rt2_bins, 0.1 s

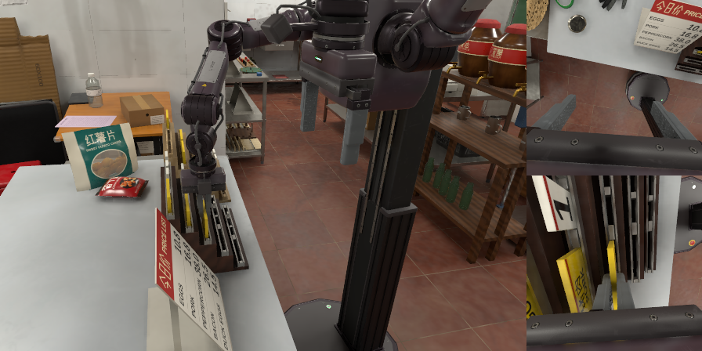R 494 7 169, 0 0 -100, -99 11 0, 7. L 406 454 547, 0 0 -100, 0 -100 0, 110. Base. Camera 664 895 743, -31 -83 -46, -94 34 3

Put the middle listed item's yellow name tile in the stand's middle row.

0 128 128 126 128 128 128 255 128 128 128 128 128 128 0 128 128 128
